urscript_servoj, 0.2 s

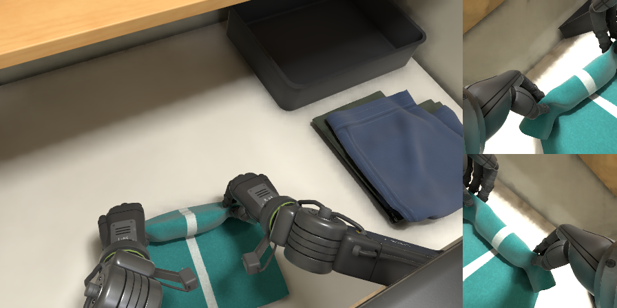R joints -11 17 -48 117 -38 -62 60, 365 -27 72, 28 8 -96, 96 -1 28, 3, tips 12 28 105, 18 43 106, 2 45 107, -10 36 101, -23 40 92. L joints -13 35 -31 121 -4 -41 38, 394 126 72, 25 -16 -95, -93 25 -28, 5, tips 12 -25 105, 18 -42 106, 4 -43 106, -11 -38 103, -23 -39 92. Torso joints 840. Base. Camera 129 202 737, 41 -36 -84, -49 -86 13
servoj([-0.1834, 0.2942, -0.8326, 2.0488, -0.6552, -1.0764, 1.0415]) # right
rq_move(244) # right
set_thumb([0.012, 0.028, 0.105]) # right
set_index([0.018, 0.043, 0.106]) # right
set_middle([0.002, 0.045, 0.107]) # right
set_ring([-0.010, 0.036, 0.101]) # right
set_little([-0.023, 0.040, 0.092]) # right
servoj([-0.2268, 0.6022, -0.5349, 2.1035, -0.0728, -0.7103, 0.6664]) # left
rq_move(239) # left
set_thumb([0.012, -0.025, 0.105]) # left
set_index([0.018, -0.042, 0.106]) # left
set_middle([0.004, -0.043, 0.106]) # left
set_ring([-0.011, -0.038, 0.103]) # left
set_little([-0.023, -0.039, 0.092]) # left
set_torso([0.840])
set_base([0.000, 0.000, 0.0000])

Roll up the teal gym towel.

servoj([-0.0751, 0.2678, -0.7831, 2.0673, -0.4279, -1.2082, 0.8977]) # right
rq_move(255) # right
set_thumb([0.019, 0.073, 0.076]) # right
set_index([0.014, 0.017, 0.091]) # right
set_middle([0.005, 0.029, 0.098]) # right
set_ring([-0.009, 0.033, 0.099]) # right
set_little([-0.023, 0.041, 0.092]) # right
servoj([-0.0490, 0.6152, -0.5867, 2.0953, 0.1113, -0.9062, 0.6087]) # left
rq_move(253) # left
set_thumb([0.019, -0.069, 0.079]) # left
set_index([0.014, -0.017, 0.091]) # left
set_middle([0.005, -0.028, 0.098]) # left
set_ring([-0.010, -0.033, 0.100]) # left
set_little([-0.023, -0.040, 0.092]) # left
